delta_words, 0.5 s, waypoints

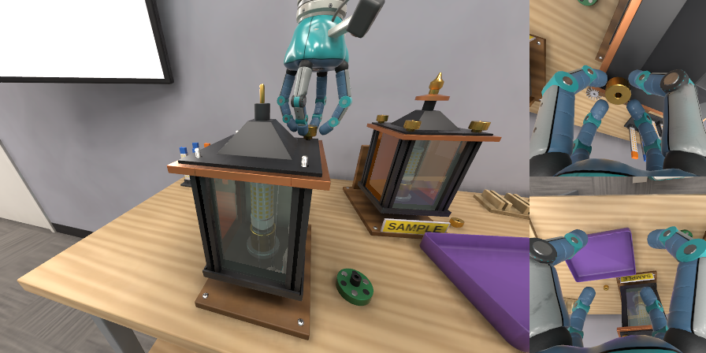R 357 -24 44, 1 100 1, -50 0 86, 78, tips 0 -46 123, 45 0 123, 0 46 123, -46 0 123. L 69 40 284, -1 100 0, -54 0 -84, 34, tips 0 24 123, 23 0 123, 0 -23 123, -23 0 123. Base. Head 10 24. Camera 1072, 0 41 91, 100 0 0

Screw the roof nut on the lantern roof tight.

R right 0 close 1t500501500i500500500m500501500r500500500 L up 2 ccw 62 open 5t500502500i503500500m500497501r498500500 B500500500 E500500
